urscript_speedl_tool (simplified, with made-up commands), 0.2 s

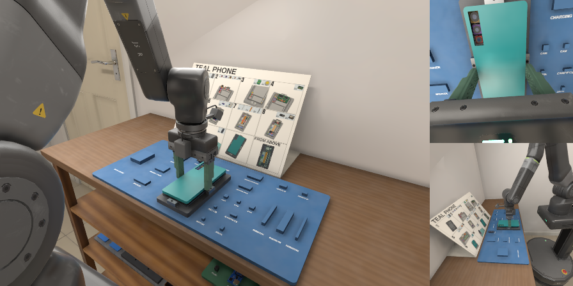R -48 336 502, 0 100 0, 83 0 -56, 76. Camera 384, 0 43 90, 100 -1 0

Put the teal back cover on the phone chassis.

speedl(in_tool([0.005, -0.003, 0.015, 0.04, 0.00, 0.04]), a=5)
rq_move(43)
